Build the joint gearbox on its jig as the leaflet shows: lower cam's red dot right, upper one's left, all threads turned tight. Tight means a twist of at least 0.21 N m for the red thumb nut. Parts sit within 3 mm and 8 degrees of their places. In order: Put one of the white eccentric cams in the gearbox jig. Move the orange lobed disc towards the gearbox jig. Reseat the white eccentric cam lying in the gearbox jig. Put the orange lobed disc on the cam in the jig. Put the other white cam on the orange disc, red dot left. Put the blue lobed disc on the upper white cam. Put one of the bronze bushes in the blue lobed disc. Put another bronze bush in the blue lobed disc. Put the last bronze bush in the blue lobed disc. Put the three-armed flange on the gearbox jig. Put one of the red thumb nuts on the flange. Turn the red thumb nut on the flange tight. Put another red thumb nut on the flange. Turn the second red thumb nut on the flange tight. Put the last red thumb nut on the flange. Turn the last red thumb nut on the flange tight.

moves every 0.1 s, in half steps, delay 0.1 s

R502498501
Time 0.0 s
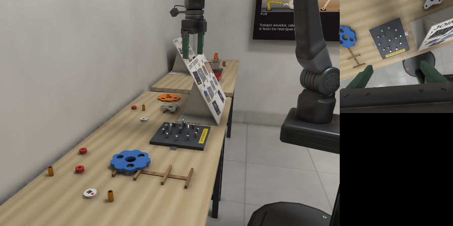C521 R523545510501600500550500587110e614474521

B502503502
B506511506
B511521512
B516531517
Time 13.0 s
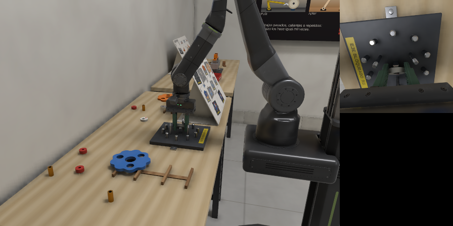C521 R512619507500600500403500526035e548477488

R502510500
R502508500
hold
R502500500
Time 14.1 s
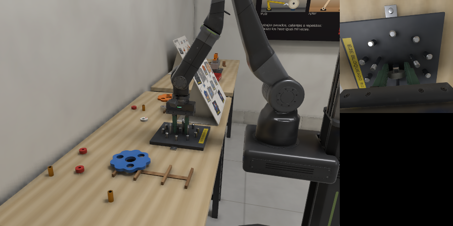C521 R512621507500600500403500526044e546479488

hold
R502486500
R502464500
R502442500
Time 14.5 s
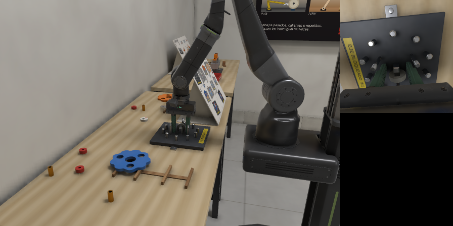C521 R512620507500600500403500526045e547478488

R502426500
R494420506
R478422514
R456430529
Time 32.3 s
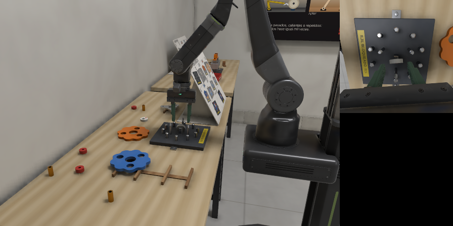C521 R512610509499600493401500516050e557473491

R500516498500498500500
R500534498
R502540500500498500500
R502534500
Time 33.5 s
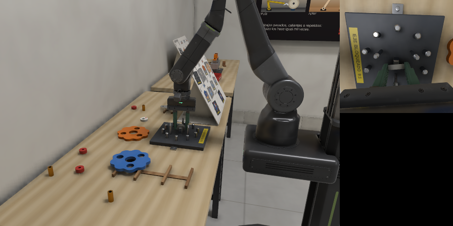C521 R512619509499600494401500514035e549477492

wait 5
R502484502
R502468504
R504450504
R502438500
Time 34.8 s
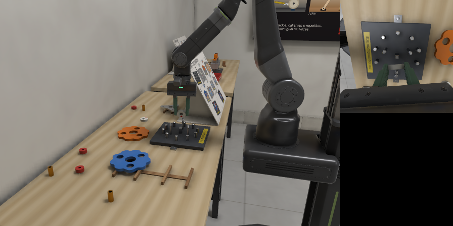C521 R512601506499600499401500514035e565470488

R499506424528500496500
R501510426530500495500
R501514432532500495500
R501520440534500495500
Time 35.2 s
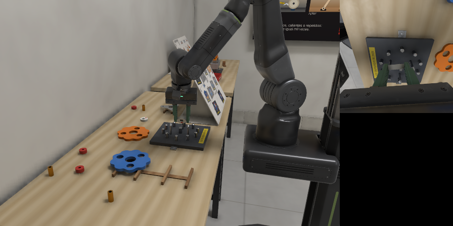C521 R512602489503597522401500514035e565470476

R501522446534500495500
R501522448534502495500
R501524450536502495500
R501524452536500493500
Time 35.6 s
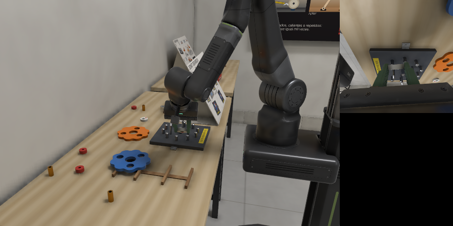C521 R512607477507588547401500514035e556476461

R501526454534500493500
R501528458530500495500
R503536470520500498500
R504542486512500498500
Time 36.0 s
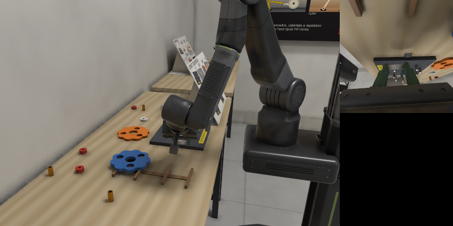C521 R512613467509573568401500514035e547488443

R500542496
R500536500
R502520502
hold
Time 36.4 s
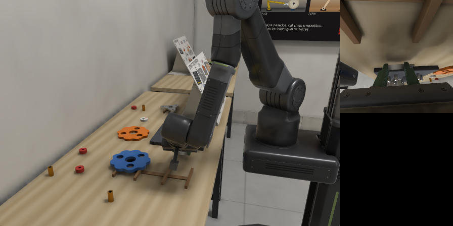C521 R513622466510570570401500514035e541496435

hold
hold
R502500500
R502504502
R500506502
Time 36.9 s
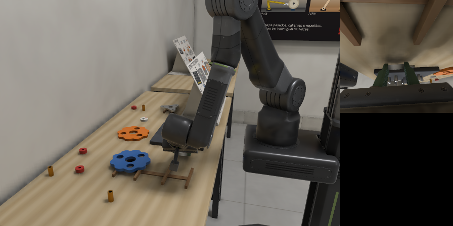C521 R513622466510571570401500514035e540496435

R500506502
hold
hold
R502500502500500502513
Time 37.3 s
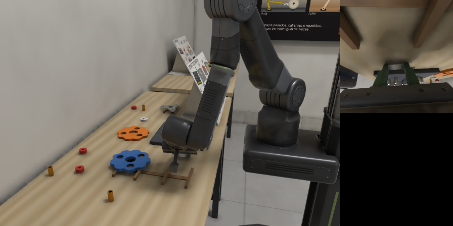C521 R512624466510571570401500514035e540497434

hold
hold
hold
R502498500496500500500
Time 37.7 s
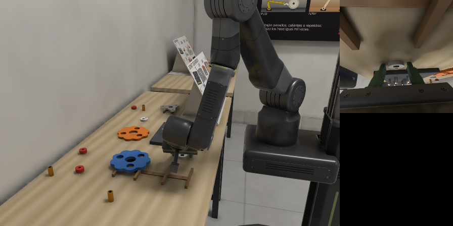C521 R512624466509571570401500514048e540497434

R502494500484502502500
R502490498466502507500
R500488496448502509500
R500488494434502511503
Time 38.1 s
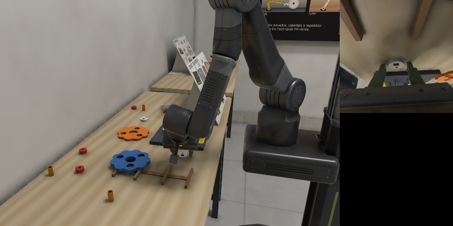C521 R513623465508582556401499515048e542492440

R500490494432504511500
R500492494436504509500
R498494494450502509500
R498496498466502507500
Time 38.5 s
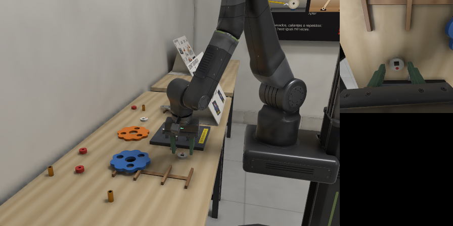C521 R512621464502599511402500518051e550480458

R500498498484500502500
hold
R502498500500500500500
hold
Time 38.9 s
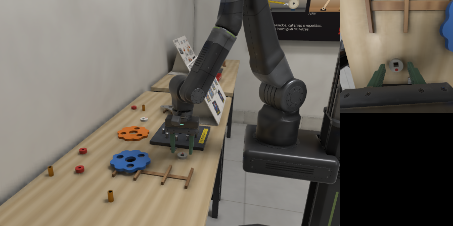C521 R512621463500600500402500518051e551478463

hold
hold
R504510504500498500500
R504520506500496500500
R504520506
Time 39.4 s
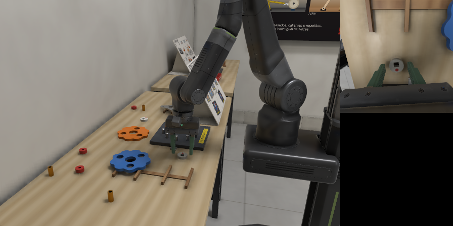C521 R512622464500600500401500517051e550478463

R502516504
R502510502
hold
hold
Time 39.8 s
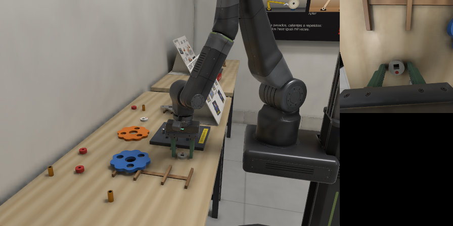C521 R512625464500600500401500516051e547481461

R502498502500500500472
hold
hold
hold
hold
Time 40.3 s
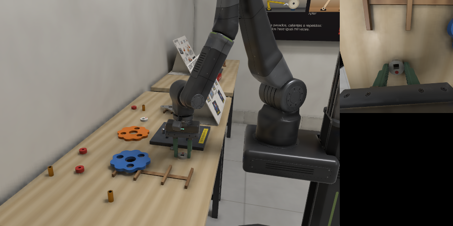C521 R512625464500600500401500516035e547481461

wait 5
R502476500
R502452500
R502434504
R502426510
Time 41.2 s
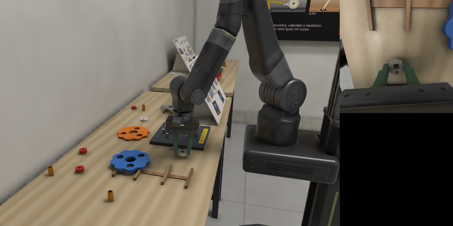C521 R512620464500600500401500516035e551478463

R500426526500502500500
R501432546
R501452572500504500500
R502474590500506500500
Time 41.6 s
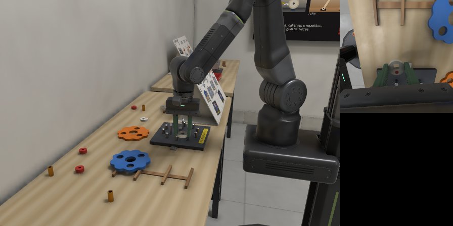C521 R512604470500600500401500517035e566470472

R500490600500508500500
R500498602502508500500
R500502602502506500500
R502508598502506500500
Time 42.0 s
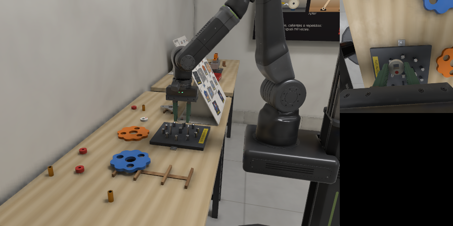C521 R512601490500600499403500522035e568469481

R501532574
R501556544502502500500
R500556520
R500540506
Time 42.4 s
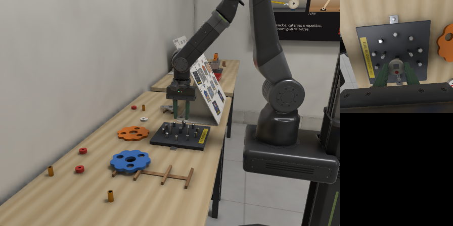C521 R512608506500600499403500525035e559472487

R502520500
R502506498
hold
hold
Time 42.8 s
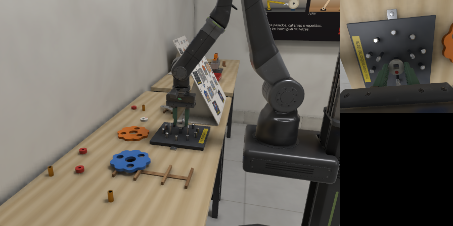C521 R512613507500600500403500525035e554474488

hold
R502502500
R502504500502502500500
R502506500
R500508500
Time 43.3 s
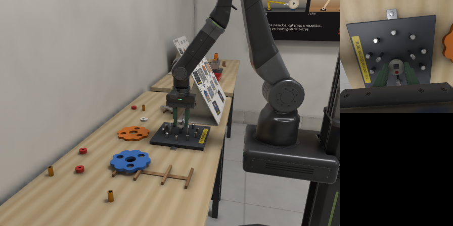C521 R512614507500600500403500526035e553474488

R500508500
R502506500
R502506500
R502506500
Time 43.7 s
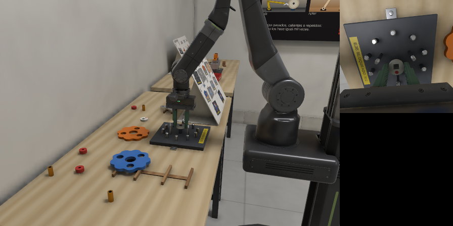C521 R512615507500600501404500526035e551475488

R502506500
hold
hold
hold
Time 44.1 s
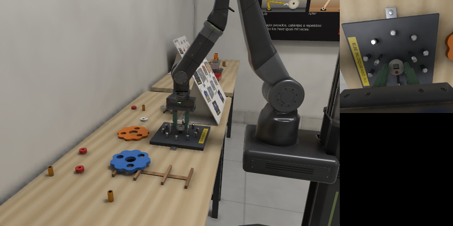C521 R512617507500600501404500526035e550476488

R502500500
R502506500
R502510500
R502510500
R502510500
R502510500
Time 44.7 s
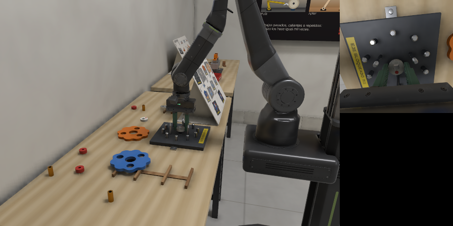C521 R512619507500600501404500526035e548477488

R502510500
R502510500
R502508500
hold
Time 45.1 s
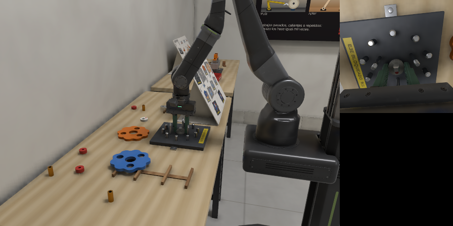C521 R512621507500600501404500526035e546478488

hold
R502498500
hold
hold
R502500500
R502500500500500500510
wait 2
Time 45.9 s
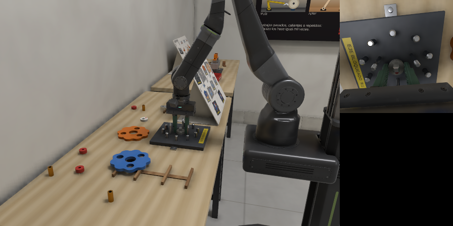C521 R512621507500600501404500526035e546478488

hold
hold
hold
R502490500
R500468500
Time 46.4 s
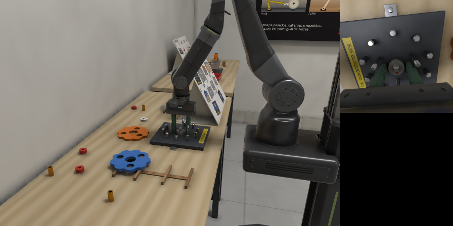C521 R512621507500600501404500526045e546478488

R500446500
R502428500
R492422498500500500509
R468430495
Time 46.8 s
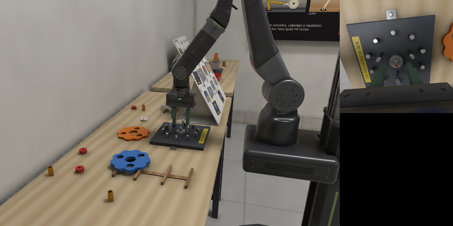C521 R512611507500600501404500526045e556473487

R438448491500500500524
R412476490
R396494488500500500533
R392500486
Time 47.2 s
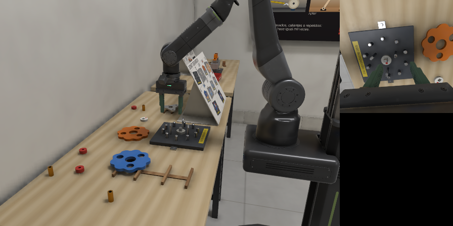C521 R499599505500600501404500526069e558472486

R394500486498500500514
R396502488
R402514488500500502511
R414534487
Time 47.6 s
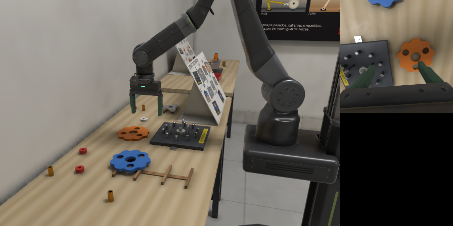C521 R475600502501600500404501526098e543480485

R434556491
R462574497
R484576498
R498560500
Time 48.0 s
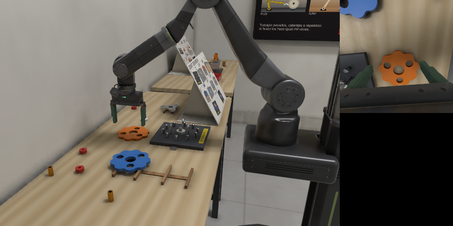C521 R460611500501600500404500526109e528491484

R504538500
R504516502
hold
hold
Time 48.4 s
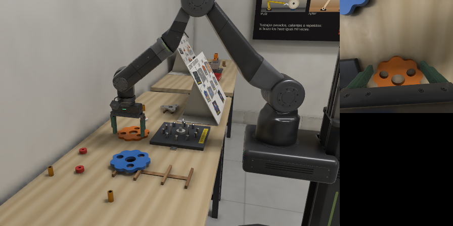C521 R460621500500600500404500526109e523496484

R502498500
R502502500
R502512500
R502520500
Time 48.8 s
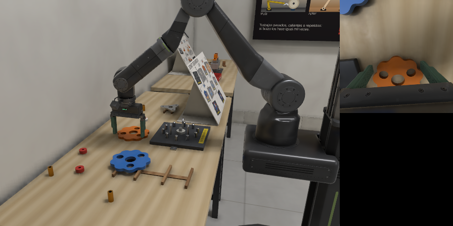C521 R460621500500600500404500526109e523496484

R502518500
R502514500
hold
hold
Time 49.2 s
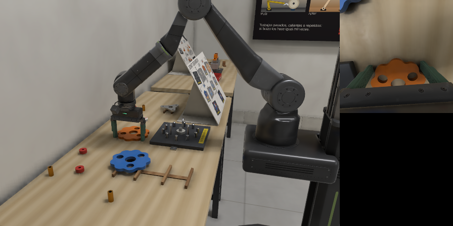C521 R460625500500600500404500526109e521498484

R502498500498500500477
hold
R502498502500500500500
hold
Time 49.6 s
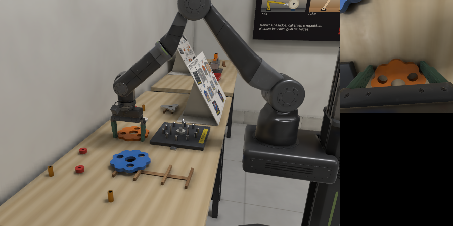C521 R460625500500600499404500526109e520499484

hold
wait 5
R502476500
R502452500
R504432500
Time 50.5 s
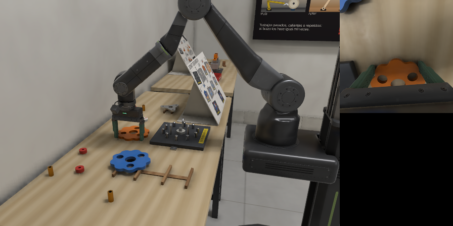C521 R460624500500600500404500526099e521498484

R510422500
R528422498
R548430497
R572452495
